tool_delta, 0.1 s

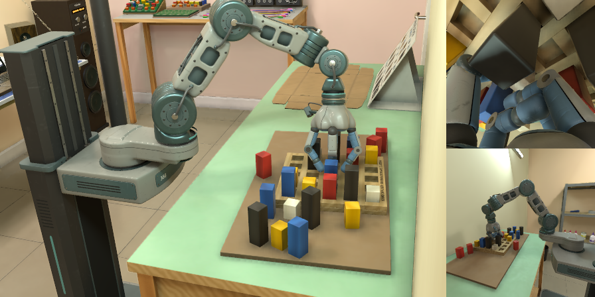R 241 620 1187, -4 96 -27, 97 -2 -22, 38, tips 0 -28 157, -16 0 128, 0 29 157, 22 0 96. Base. Camera 1536, -3 42 91, 100 7 0

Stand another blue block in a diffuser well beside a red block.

R496500489501501501499t500500500i497500497m500500500r501500502 B500500500
